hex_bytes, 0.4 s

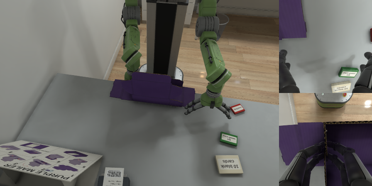R -55 827 601, 0 100 -1, 99 0 -17, 0, tips 19 -4 145, 18 9 145, -18 6 146, -18 -8 146. L 307 809 430, 5 99 -14, 98 -7 -17, 126, tips 18 99 128, 18 -99 131, -18 -100 130, -18 100 130. Base. Camera 1643, -3 82 57, 100 3 0

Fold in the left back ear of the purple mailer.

800800800800800800FF88008008008008008008008008008008008007E77FF8107F57FA7EA000800800800800800800800800800800800800800800800
